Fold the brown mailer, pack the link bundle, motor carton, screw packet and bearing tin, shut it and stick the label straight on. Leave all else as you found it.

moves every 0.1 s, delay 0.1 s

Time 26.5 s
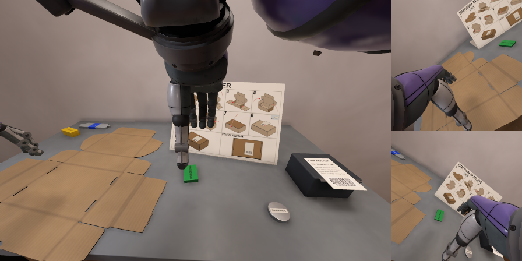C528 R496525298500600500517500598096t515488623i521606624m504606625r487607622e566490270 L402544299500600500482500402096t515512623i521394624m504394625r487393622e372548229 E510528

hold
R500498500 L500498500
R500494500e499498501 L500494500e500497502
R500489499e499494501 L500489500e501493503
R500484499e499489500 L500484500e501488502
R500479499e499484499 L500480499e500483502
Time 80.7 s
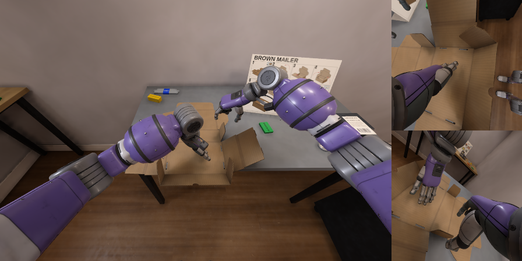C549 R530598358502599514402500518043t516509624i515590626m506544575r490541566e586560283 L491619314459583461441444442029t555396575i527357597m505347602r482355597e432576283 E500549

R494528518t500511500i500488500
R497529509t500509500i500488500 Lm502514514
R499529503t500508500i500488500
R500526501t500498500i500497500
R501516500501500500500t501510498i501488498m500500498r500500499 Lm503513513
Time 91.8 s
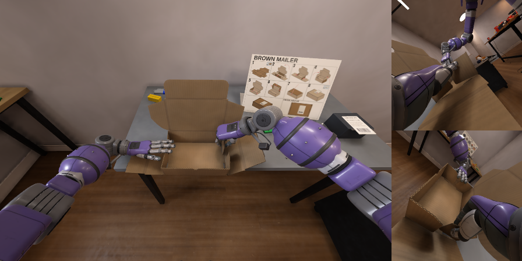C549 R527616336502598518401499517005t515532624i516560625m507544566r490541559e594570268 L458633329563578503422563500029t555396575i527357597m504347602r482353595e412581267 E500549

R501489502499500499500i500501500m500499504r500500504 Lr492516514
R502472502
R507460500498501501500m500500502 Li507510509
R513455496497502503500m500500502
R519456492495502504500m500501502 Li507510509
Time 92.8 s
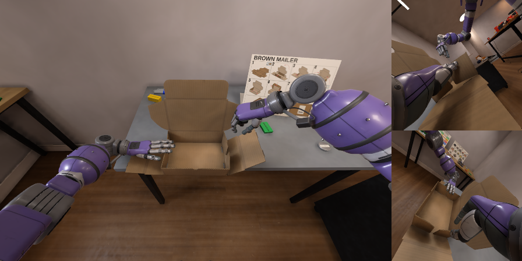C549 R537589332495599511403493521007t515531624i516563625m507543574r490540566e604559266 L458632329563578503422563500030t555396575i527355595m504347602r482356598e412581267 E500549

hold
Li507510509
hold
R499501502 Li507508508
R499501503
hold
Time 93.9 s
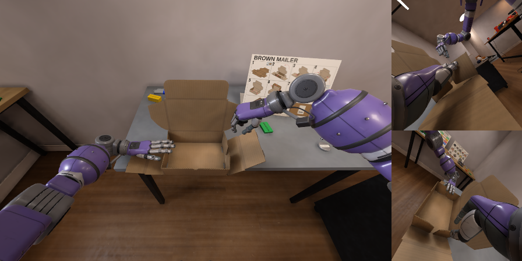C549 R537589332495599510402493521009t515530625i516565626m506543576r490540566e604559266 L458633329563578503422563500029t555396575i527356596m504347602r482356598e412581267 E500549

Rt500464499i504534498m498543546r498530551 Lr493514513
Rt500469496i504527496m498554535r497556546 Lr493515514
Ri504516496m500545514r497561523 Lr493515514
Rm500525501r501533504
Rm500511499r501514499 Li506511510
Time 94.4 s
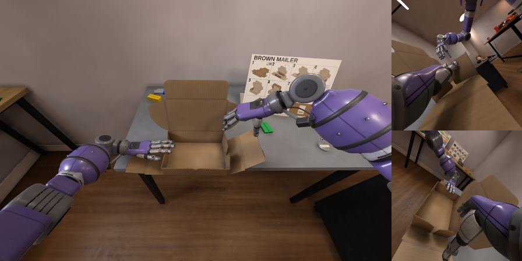C549 R537589332495599510402493521096t515489623i520604624m504599626r487597623e604559266 L458633329563578503422563500029t555396575i527356596m504347602r482355597e412581267 E500549

Rt501500500i500499501m500500499
R506501499499500501500t501506501i500489501m500491500r500495499
R516502494498500502500t500511501i500483501m500487500r500490499 Li506510509r494516514
R523503492497500503500t500515501m500487500r500489500 Li506509509
R525503491496501504500t500513500i500490500m500488500r500489500
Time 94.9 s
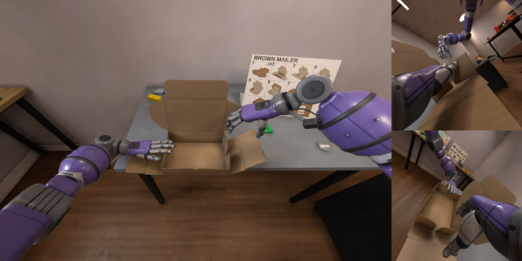C549 R542589330493599509403492521081t515496624i521591625m504594625r488595621e606558264 L458633329563578503422563501028t555396575i527358598m504347602r483356598e412581267 E500549

R524503492496501503500t500513500i500488500m500488500r500488500 Lr493514513
R523503494497500502500t500513500i500487500m500488500r500488500 Lr493514513
R523503496498500502500t500512500i500488500m500488500r500488500 Li506509509r493514513
R523504497t500510500i500489500m500488500r500488500
R521504498499500501500t500510500i500496500m500496500r500489500
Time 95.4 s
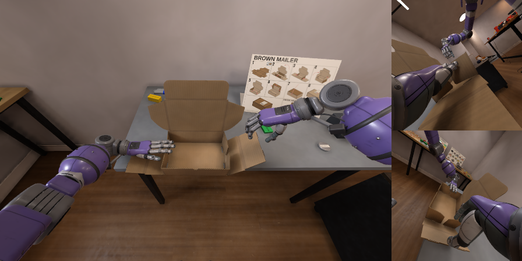C549 R554590325488599504403488523042t515517624i521573625m504574625r488577622e612555255 L458633329563578503422563501029t555396575i527357597m504347602r483355597e412581267 E500549

R519505500t500508500i500496500m500495500r500495500
R520505501t500503500i500497500m500498500r500497500
R520504501t501515496i500487498m500493499
R520505501500500501500t500502500i500499500m500499500
R519506501t501513497i500494498m500496499 Li506510510r492515513
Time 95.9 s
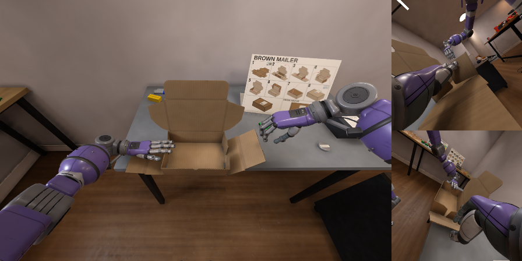C549 R565592325487599503404487523017t516531623i521562624m504566625r488568622e614553251 L458633329563578503422563501029t555396575i527356596m504347602r483355597e412581267 E500549

R516509501500500501500t499494502i500506501m500501501e503497496
R511513501500500501500i500504501e501499497
R506517501500500502500m500502501
R501519502500500502500 Lr492514513
R497521502501500503500
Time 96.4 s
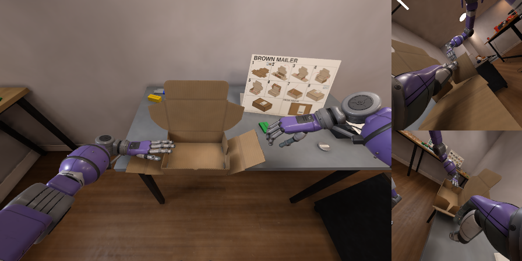C549 R572599325484599504404483523025t515527625i521567625m504567625r488568622e615553249 L458633329563578503422563500029t555396575i527357597m504347602r483356598e412581267 E500549

R493522501 Lr492514513
R490519501500499501500
R486514502499498499500
R483505503500498498500
R480497502500498499500
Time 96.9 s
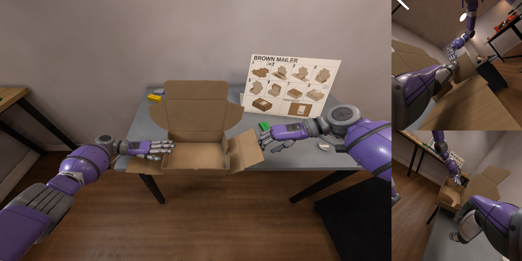C549 R567608325482598504404482521025t515526625i521567625m504567625r488568622e612558250 L458633329563578503422563500029t555396575i527357597m504347602r483355597e412581267 E500549

R477488502
R471479502499499499500
R466476502m500501500
R463478502500500500500
R462484502500500500500 Lr492516514
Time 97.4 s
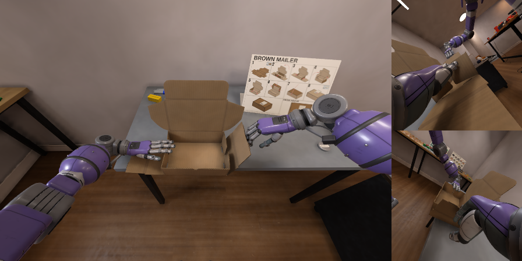C549 R554600325483599503403483519025t515526625i521567625m504567625r488568622e610559254 L458633329563578503422563500029t555396575i527357597m504347602r482355597e412581267 E500549

R462488502500499500500e491503516
R465493503500498499500
R469497503500496497500
R472501503499496496500
R475504503499496496500m500501500 Lr492514512
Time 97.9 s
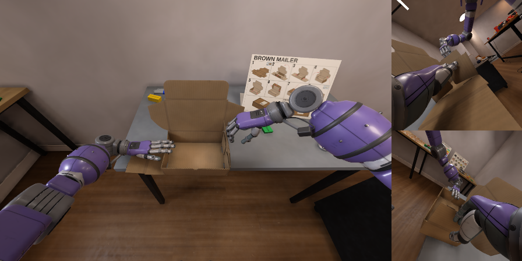C549 R534594326487599503402486515025t514526625i521567625m504567625r488568622e605561263 L458633329563578503422563501029t555396575i527357597m504347602r483356598e412581267 E500549

R476508502499497495500
R477511502499499493500
R481515502499500493500m500503500
R483519502499500494500 Lr492514513
R489516501499500496500m500503501
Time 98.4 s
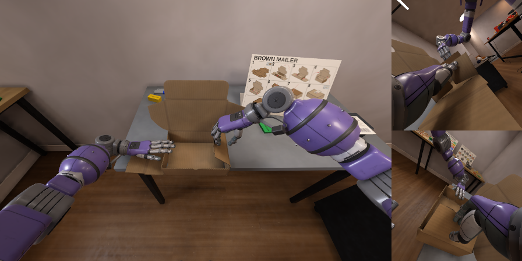C549 R523599326497600500401497513025t514526625i521566625m504567625r488568622e597564271 L458633329563578503422563500029t555396575i527357597m504347602r483356598e412581267 E500549

R496509501500500498500m500500501 Lr492514513
Ri501502500
hold
Ri501502501
Rm500499500
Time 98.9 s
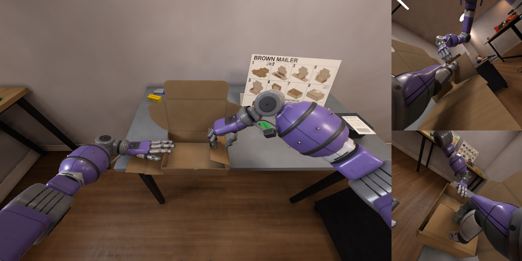C549 R522602326500600500401500513026t514526625i521566625m504568626r488568622e594565272 L458633329563578503422563500029t555396575i526357597m504347602r483355597e412581267 E500549

R503505501i500502501
R509510502 Lr491515513
R513513502i500502500
R513513502
R511517501 Li507509510
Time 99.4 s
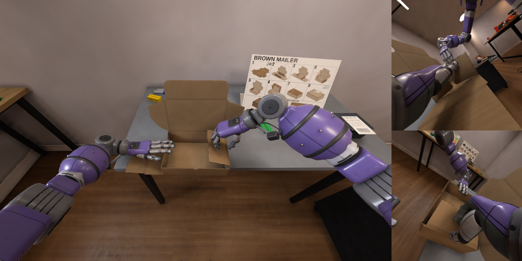C549 R525605326499600500401499513026t514526625i521568626m504567626r488568622e596566270 L458633329563578503422563500029t555396575i526357597m504347602r482356598e412581267 E500549

R507522501i499500500
R503525502i499499500 Li508509509
R503529501i500498500 Li508510510
R502530502 Li509511510r492514512
R502528501m500499500 Li510510509
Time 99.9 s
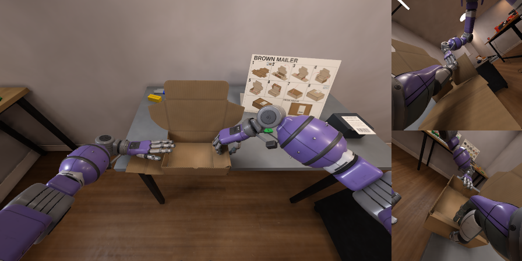C549 R528616326499600501401499513027t514526625i521568626m504569626r488568622e596569267 L458633329563578503422563500029t555396575i524356597m504347602r482356598e412581267 E500549

R501520501 Li511510510r492513512
R501510501 Li511509508r491513512
Rm500498500 Li512509508r491513512
Rr499499500 Li512509507r491513512
Rt501502500i500499500 Li513509507
Rt501506500i500494500m500499500 Li513509507r490512511
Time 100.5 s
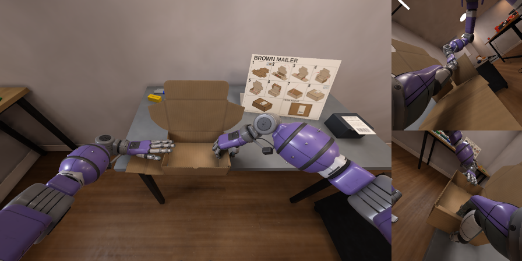C549 R528622326499600500401499513027t514526625i521567626m504568626r487569622e594571266 L458632330563578503422563500029t555396575i524357598m504347602r483355598e412581267 E500549

R501501502500499500500t500506500 Li513509506
R502501502t500505500i500499500r501500500 Li514508505
Rt500501499i500497499r501499500 Li512507505
R502502502499500500500t501517494i499486496m500494498r501497499 Li508509506r491514513
R502502502499499501500t503531487i499477492m500489496r500495498 Li508508506
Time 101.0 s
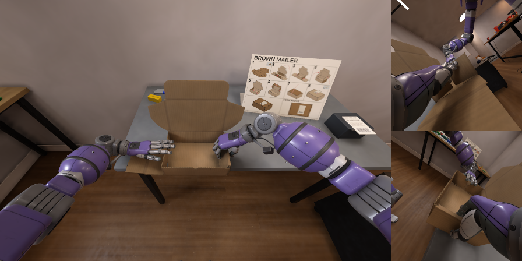C549 R528622326499600501401499512020t515531624i521566626m504568626r488569622e594571267 L458633329562578503422562501029t555396575i532357596m504347602r482354596e412581267 E500549

Rt505539479i498472488m501486494r500493498 Li507508505
R503501501t505538480 Li506506505r492514513
R501500501500499500500m500490496 L499514498497499505500i505507507
Ri491481491r500498500 Li504506507r492515513
R500500500500499501500t503532482r500498500 L498513498i503507508r493515514
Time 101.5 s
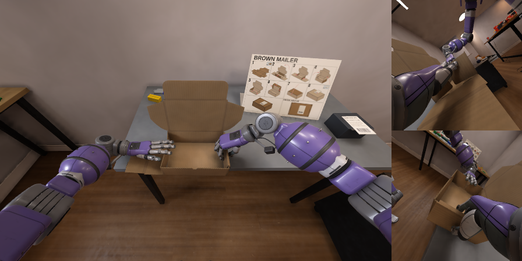C549 R529622327498600500401498511003t517540622i529556624m504560623r488562620e594571266 L458633329562578503422562501029t555396575i533357595m504347602r481354596e412581266 E500549

Li501507508r493515514
R501501500500498501500i489480490r500497499 Li500507508
R501500500 Li501508509r493515514
Ri492478489m501493497r501496499 Li501508509
Rt505530483m501492496 Li500508509r494515514
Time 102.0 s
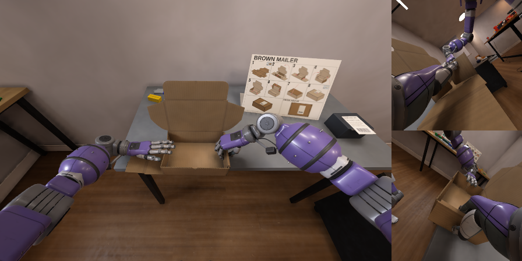C549 R529622326497600501400497509003t515541622i523558624m504561623r487562620e595571266 L458633329562578503422562501029t555396575i530356595m504347602r481355597e412581267 E500549

Li500508509
Li501508509
Li501508510
R500502502500500499500 Li502508509
R500505502500500498500 Li503508509r495515514
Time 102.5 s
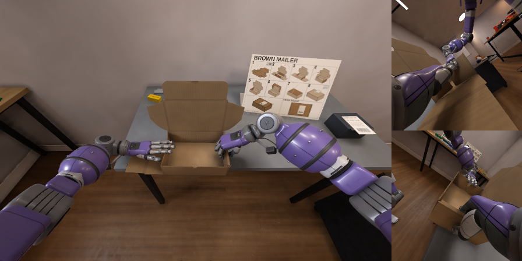C549 R529622326497600501400497509003t515541622i522558624m504560623r488562621e595571266 L458633329562578503422562501029t555396575i525355596m504347602r481355597e412581267 E500549

R499507502499500497500
R499508502499500496500
R500510502500500496500 Li507506506r494514513
R500513502500501496500
R500516502499501495500t505532482i498479491m500494498 Li508506506
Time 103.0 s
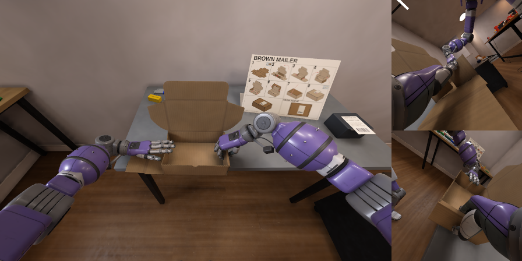C549 R529623327501600501400501508003t515541622i522558624m504560622r488561620e594571268 L458633330562578503422562500028t555396575i523358598m504347602r482356598e412581267 E500549

R500518501499500495500 Li509506505
R500519501499500496500 Lr494513512
Li510506505
R501517502 Li511506504
Li511506504
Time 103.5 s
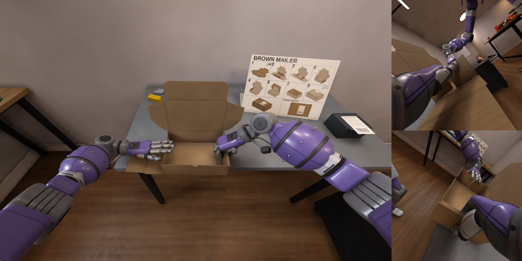C549 R529624327506600501401506508003t515540622i516558624m504559622r488561620e593571269 L458633330562578503422562500028t555396575i523357598m504347602r482356598e412581268 E500549

Li512506504r494513512
R501516502t503517492i503489496m500497499r500499500 L499507499i512505503
R500516502t499500500i499500500m500499500r500500501 L499493499i513504502r494513511
R499515502498501499500t500499500i499501500m500501500r500501500 L497485498498500505500i512503500
R498508502t500499500i498502500m500502500r500502500 L495482496499499505500i508501498r495509508
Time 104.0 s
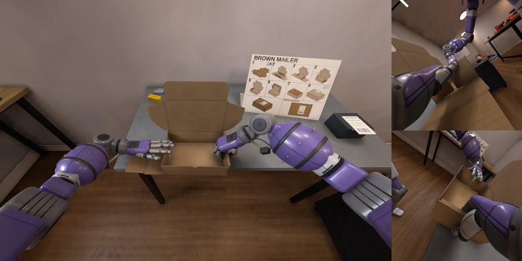C549 R529626326506600500401506508006t514538622i517558624m504560622r488561621e593571268 L457630328560580502420560499027t555396575i531361602m504347602r481364606e410580264 E500549

R498501501500501500500t500500499i499502500m500503500r500503500 L488484489499497505500i506498495r497505504
R498500500t500499499i499503500m500503500r500503500 L478490482499495507500i495495495r503493494
R498499499500501500500t500488501i500509501m500510502r500509500 L469494475498492509500i491495495r505489491
R498499500t500478502i501515501m500514503r500513501 L463496469498491511500i492496496r505490491e461477458
R498500500t500477502i503519501m500520502r500514501 L460497466498490512500i495496496r502493493e460469457
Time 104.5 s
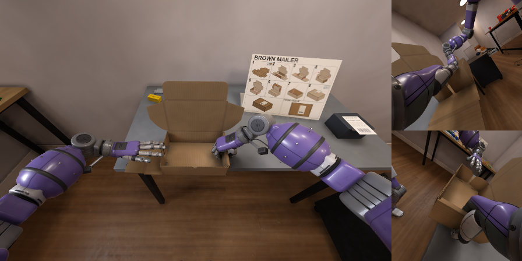C549 R528627327506600500401506510022t515530623i516566625m504568623r488569621e592572268 L446624320549587505413549489027t555396575i530360601m504347602r481360603e396577251 E500549

R498500500t500480501i503519500m500516502r499516501 L458497464497490513500
R498500500500501500500t500484500i504517500m500518500r499518500 L460499465497490513500r500498497
R498499501m500511500r499512500 L462501464496489514500i500497497
R498500500m501505500 L468506465495489514500i500498497
R498500500500500501500m501499500r500501500 L473509466495489514500e481440491
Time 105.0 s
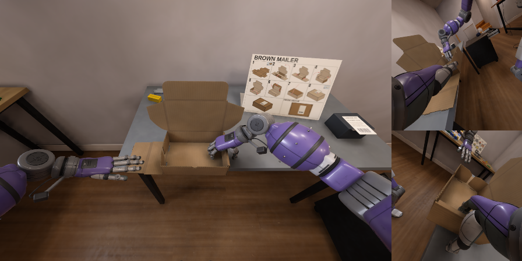C549 R527626327506600500401506511074t514503624i520591625m503593625r487592622e591572268 L426623303526596508408527472029t555396575i527356597m504347602r482356598e377555230 E500549

R498500501500501501500m500499500 L476511466495489514500e484428513
R498500501 L479512468494490514500i500498498e493430528
R498500501 L482511474494491512500
L490506487i500498497
R499502500
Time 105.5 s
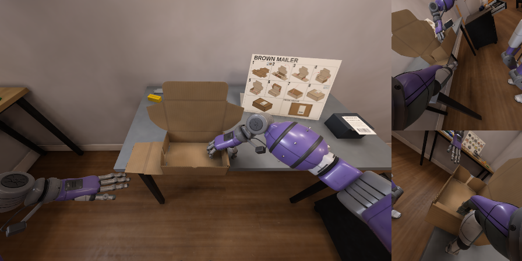C549 R526626328505600500401505512076t514501624i521592625m504592625r487593622e591572269 L412629286500600500412500452029t555396575i527355596m504347602r482356597e371523235 E500549

R499506500 Li500501501
R499509500
R500509500
R501508499
R502508499
